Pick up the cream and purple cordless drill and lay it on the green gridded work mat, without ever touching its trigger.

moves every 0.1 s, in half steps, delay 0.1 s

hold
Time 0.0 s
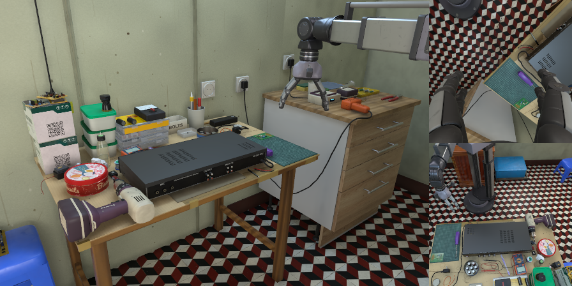C523 R576575521500600500401500515126t518426647i518574647m482574647r482426647e588514499

hold
R500500500
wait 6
R496500500
R478500495498502504500t500506500i500494500m500494500r500506500
R455500491499504508500t500512500i500489500m500489500r500511500
R427498485497508512500t500511500i500489500m500489500r500511500
R404498478493510517500t500509499i500490499m500490499r500510499
R396496473491510519500t500506500i500489500m500489500r500511500
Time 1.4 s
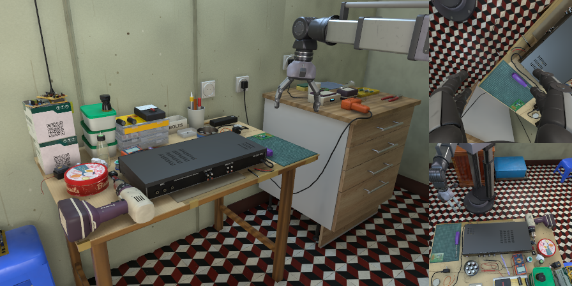C523 R564575519494600499402494519108t518438647i518562647m482562647r482438647e580514498

R396496471491510519500t500505500i500489500m500489500r500511500
R396492467491510519500t500505500i500488500m500488500r500512500
R395490465489512519500t500507500i500489498m500489498r500511498
R397490463487512519500t500508500i500489493m500489493r500511493
R401488461487510517500t500508500i500489489m500489489r500511489
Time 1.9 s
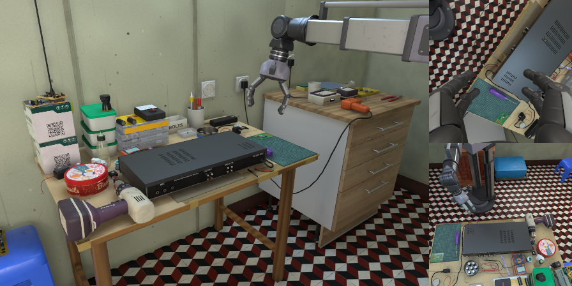C523 R537573510478597492406481529080t518448647i518545646m482545646r482455646e564514495

R399488457487510517500t500509497i500495493m500495493r500505493
R401486455485510515500t500509494i500497495m500497495r500503495
R403484452483510515500t500509490
R404484450483510515500t500505493
R406482448483510515500t500503497i500499500m500499500r500501500
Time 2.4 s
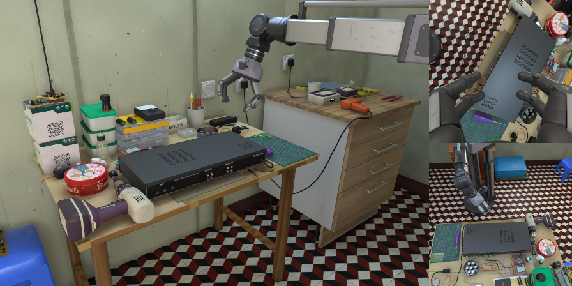C523 R511570498464592482412474541057t518463639i518535636m482535636r482465636e548514490

R408480446481510513500t500502502i500494498m500494498r500506498
R408480444481510513500t500499501i500500499m500500499r500500499
R410478442481510513500t500501499i500500499m500500499r500500499
R412476440479510511500t500500497i500503501m500503501r500497501
R414476438477510510500
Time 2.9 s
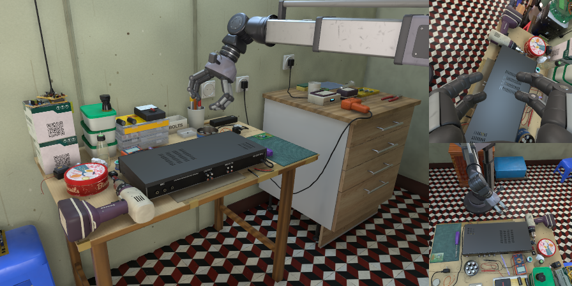C523 R487565483452583472420472553053t518464638i518534634m482534634r482466634e533514483

R416476438477510510500
R417474433477508510500t500500499
R419472433477508510500
R421472431476508508500
R421470429474508508500
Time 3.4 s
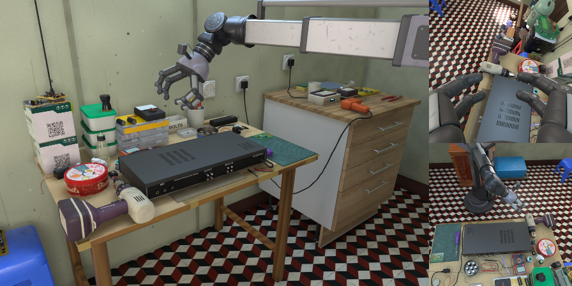C523 R467559468444573461426477563054t518465635i518535635m482535635r482465635e521514477

R425470429474508506500
R425468425472508506500
R427468425472506504500
R429466423470506504500
R433466422470506502500
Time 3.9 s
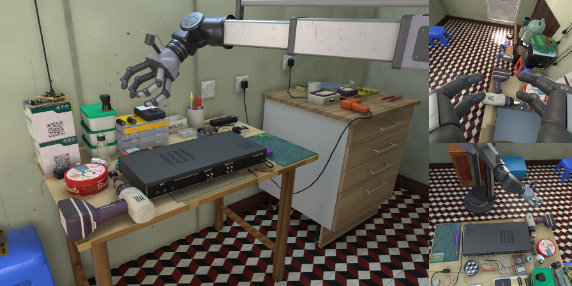C523 R445550446438559448432492572054t518465635i518535635m482535635r482465635e503514464

R437468424472504502500
R443470432474504502500
R456474445480502501500
R471482464486502501500
R485490479492502501500
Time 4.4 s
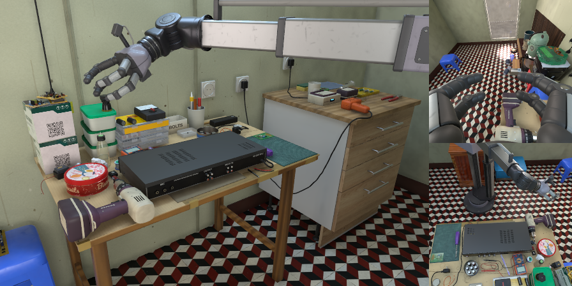C523 R432543430436548440434506575054t518465635i518535635m482535635r482465635e494514456

hold
hold
hold
hold
hold
R500504500
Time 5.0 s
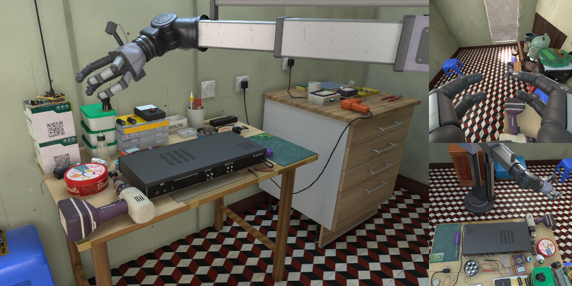C523 R430542427435546439435509575054t518465635i518535635m482535635r482465635e492514454

R500512500e500512502
R500522500e500522502
R500532500e500532502
R500540500e500540502
R500548500e498544500
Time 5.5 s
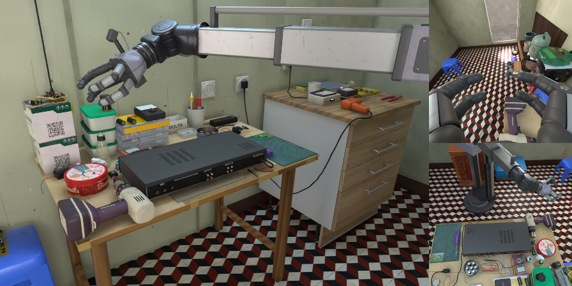C523 R430547427435545439435509575054t518465635i518535635m482535635r482465635e492518454

R500554500e498546500
R500558500e496546500
R500556500e496546500
R500554500e498546500
R500552500e498546502
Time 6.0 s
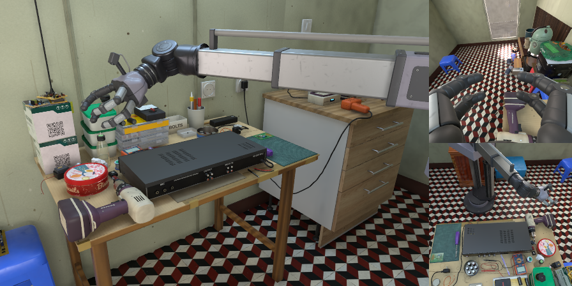C523 R430560427436547439435509575054t518465635i518535635m482535635r482465635e492530454

R500554500e498546500
R500554500e498546500
R500552500e498546502
R500552500e498546502
R500552502e498546502
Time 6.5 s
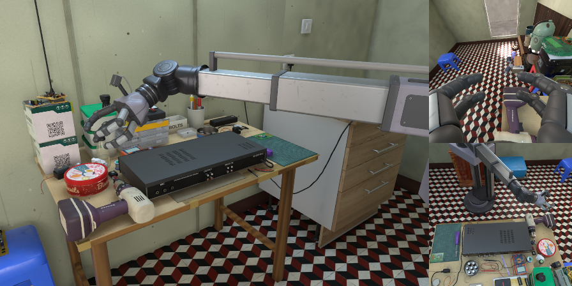C523 R430574427436547439435509576054t518465635i518535635m482535635r482465635e492545454

R500552500e498546502
R500554500e498548500
R500552500e498546500
R500552500e498546502
R500552500e498546502
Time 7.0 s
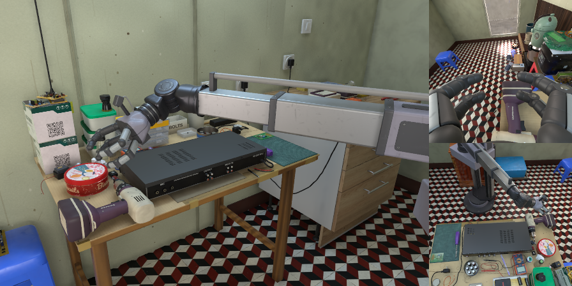C523 R430585427436547439435509576054t518465635i518535635m482535635r482465635e492555454

R500554500e498546500
R500554500e498546500
R500554500e498546500
R500552500e498546502
R500550500e498546502
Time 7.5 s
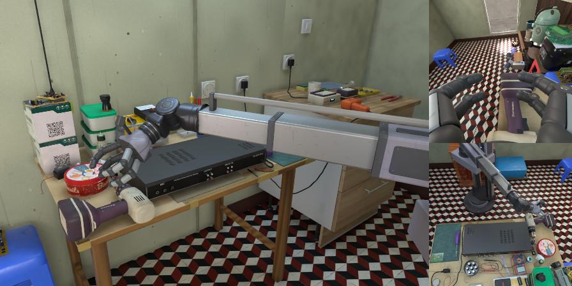C523 R430598427436547439435509576054t518465635i518535635m482535635r482465635e492567454

R500552500e498546502
R500552500e498548502
R500548500e500546502
R500540500e500546504
R500532500e500536504
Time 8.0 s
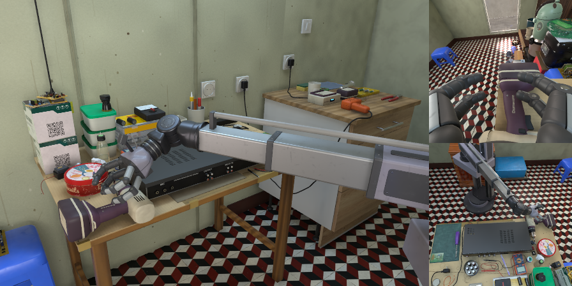C523 R430609427436546439435509575054t518465635i518535635m482535635r482465635e492580454

R500520500e500522502
R500508500e498508502
hold
hold
R494502506
R489506513502498498500
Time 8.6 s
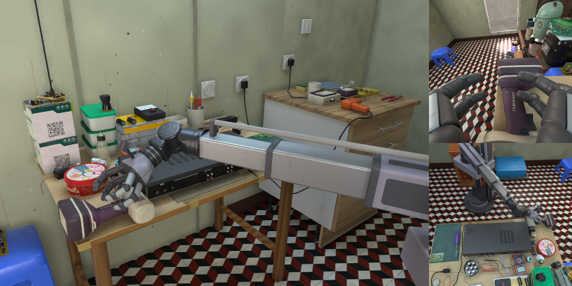C523 R430613427435545439435509575054t518465635i518535635m482535635r482465635e492585454

R485514517506498494500
R485524517509498491500
R489532513513498487500
R493536509515500485500
R496538502515500483500
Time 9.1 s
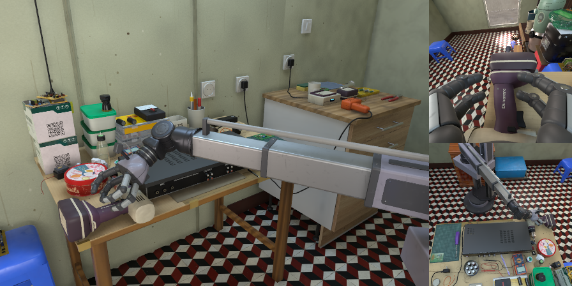C523 R427618431439553441434508575054t518465635i518535635m482535635r482465635e487585457

R498538500515500483500
R498534498515500485500
R498528498513500487500
R500520500509500491500
R500514500506500494500
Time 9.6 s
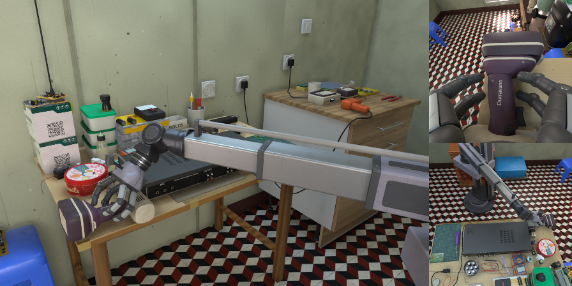C523 R426627432448569449435507576054t518465635i518535635m482535635r482465635e481585453

hold
R500504500502500498500
hold
hold
Rt500502498i500498496m500498496r500502496
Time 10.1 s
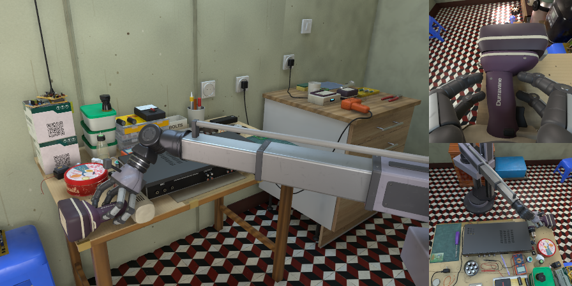C523 R426629432449571451436507576054t518465635i518535635m482535635r482465635e481585452

Rt500505495i500495495m500496495r500504495
R498500498m500496496r500504496
Ri500495498m500496498r500504498
Rt500501500i500495500m500496500r500504500
Rt500501500i500495500m500495500r500505500
Rt500502500i500495500m500495500r500505500
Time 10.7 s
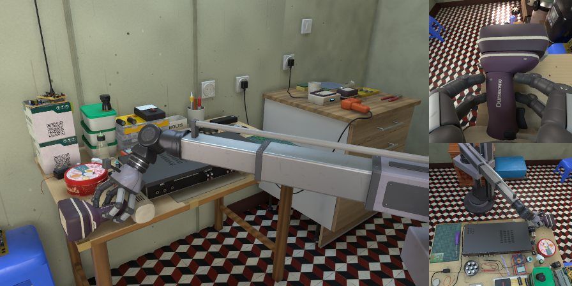C523 R426629432449571451436507576042t518470631i518528631m482528631r482472631e480585452

Rt500504500i500495500m500500499r500500499
Rt500506500i500495500m500501499r500500499
Rt500501500i500495500
Rt500503498i500495498m500494498r500506498
Rt500509496i500486494m500484494r500515495
Rt500515493i500479489m500477490r500522490
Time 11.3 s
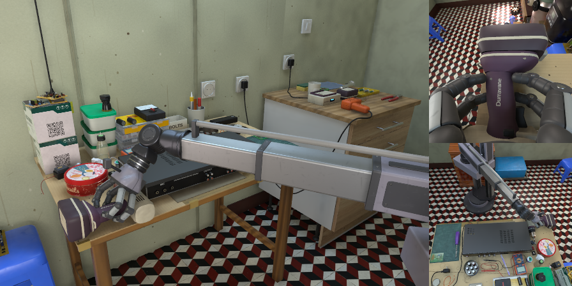C523 R426629432449571451436507576038t518471631i518526631m482527630r482473630e480585452

Rt500517493i500476487m500477489r500523489
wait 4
R500500500
hold
hold
hold
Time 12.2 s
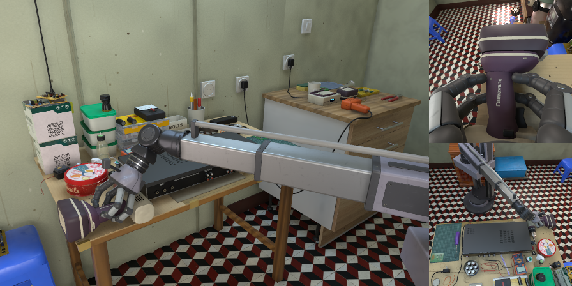C523 R426629431449570450436508576038t519472631i518526631m482526630r482474630e480585452

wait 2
R502496502
R502486502e502486500
R502470502e502470498
R504454500e504458500
R506436502e510452503
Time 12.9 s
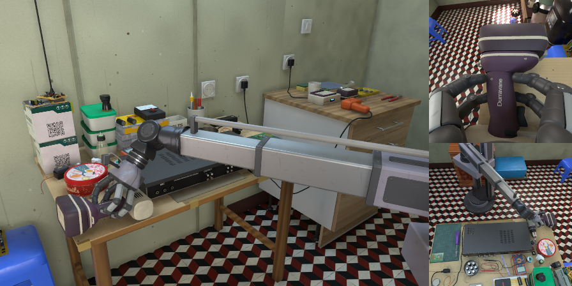C523 R426623431449570450436508576038t519472631i518526631m482527631r482475630e480580452

R504434502506500500500e510452503
R504440502i500475486r500521490e506454502
R502444500e502454498
R502446500e500454498
R502448502e500454498
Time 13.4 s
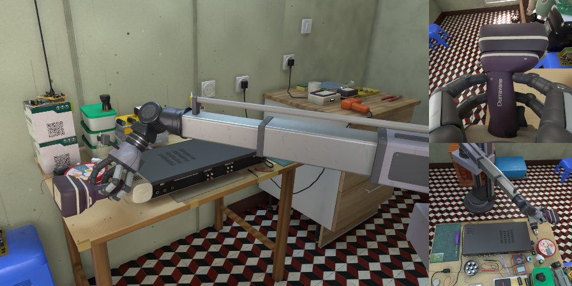C523 R426609431448568449435508576038t519472631i518526631m482527631r482475631e481567453

R502454500e498454496
R504468502e493464492
R504486500508500495500e496486494
Re498502496
Re498510498
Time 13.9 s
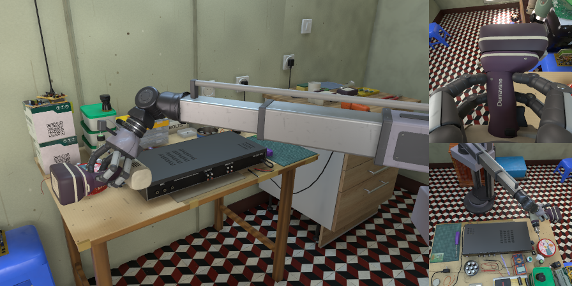C523 R426603432449571450436507576038t519472631i518526631m482527632r482475631e480559452

Re498508498
Re500508500
Rm500476487e500508500
Re500508500
R506500506e504508502
R515498513504504502500e517508507
R530494524502510502500e537508514
R547490537498514504500e562508522
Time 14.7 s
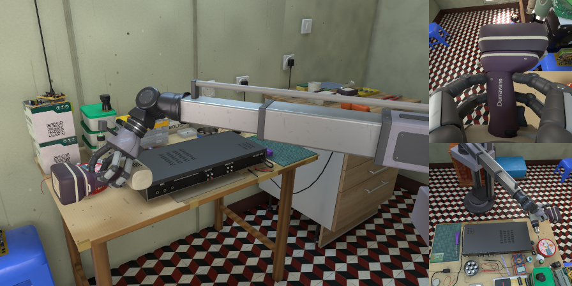C523 R427603433449570451436507577038t519472631i518526631m482527632r482475631e482559453

R560486550496518506500e580508531
R574484563497524508500e601508535
R583480571497528510500e613508534
R585482570499526510500e610508533
R585486574501526508500e608508531
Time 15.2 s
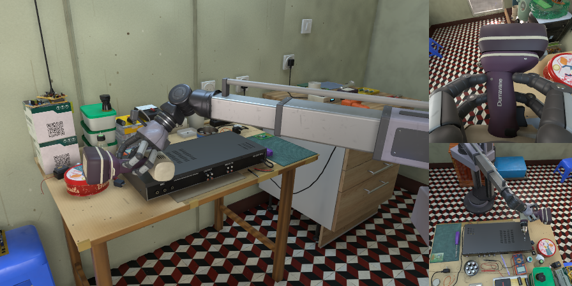C523 R444598448434562458452508588038t519472631i518526631m482527632r482475631e509559462

R583488573500528506500e602508527
R583490573500528504500e600508525
R585494572502528504500e596508524
R585496570502526502500e592508522
R585500572504528500500e588506520
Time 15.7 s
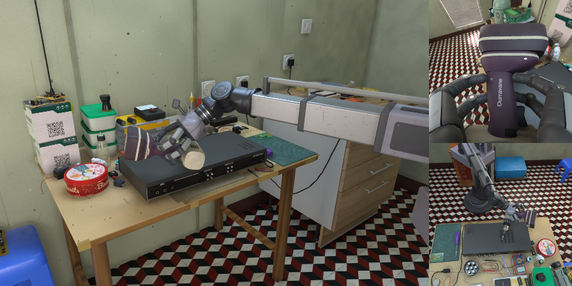C523 R462595466423557473472508596038t519472631i518526631m482527632r482475631e530559468

R583502573504528498500e581506519
R583504573504528498500e579506519
R583502571504526498500e575506519
R583502571504528498500e573504519
R583502571502528496500e569504519
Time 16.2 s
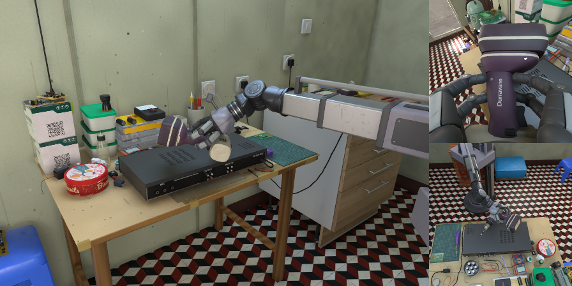C523 R484594485418556492496508600038t519472631i518526631m482527632r482475631e553560473

R583504571502528496500e567504519
R583502571504528498500e565506520
R583504571504528498500e563506520
R583502573502528496500e560504522
R583504575502528496500e558504526
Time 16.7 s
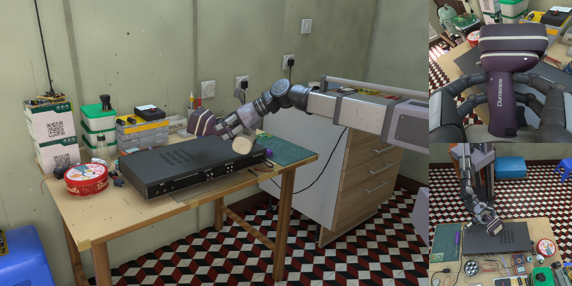C523 R507594506419556515523508597038t519472631i518526631m482527632r482475631e575560479

R583502573502528496500e556504524
R583504571502528496500e554504524
R581502571502528496500e550504525
R581506571502528496500e546504527
R583508571502528494500e544504531
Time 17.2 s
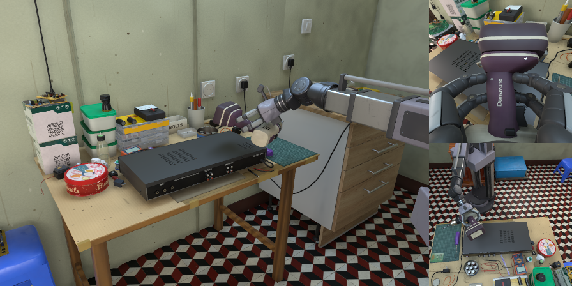C523 R525594524424556532544508589038t519472631i518526631m482527632r482475631e586560483

R583512573499528492500e540504535
R581514571497528490500e535502540
R579518571495528488500e531502542
R579520571495528488500e527502546
R579520569493526486500
